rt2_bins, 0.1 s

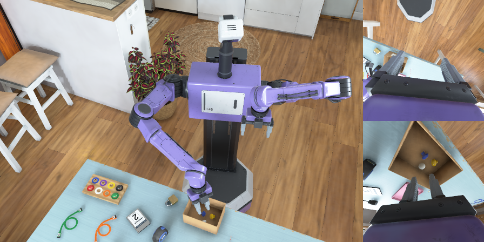R 583 -43 113, 22 16 -96, -58 81 0, 31. L 326 151 344, 0 0 -100, 0 100 0, 94. Base. Camera 1212 30 1375, -66 -14 -74, -16 99 -5

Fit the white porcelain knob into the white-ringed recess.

0 128 128 127 128 128 128 170 128 128 128 128 128 128 0 128 128 128
